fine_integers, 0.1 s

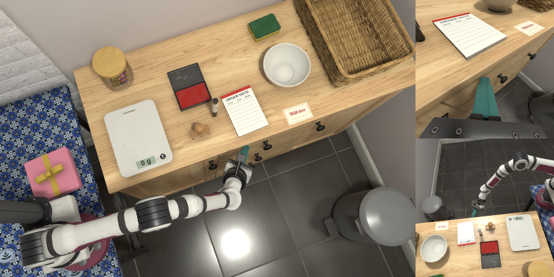R 587 99 750, 51 57 -64, 75 -66 0, 0. Camera 389 -82 1882, 8 22 -97, 94 -34 0
58717,9882,75025,-23418,-10581,-10974,0

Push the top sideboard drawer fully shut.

58504,10690,75117,-23162,-10718,-10915,0
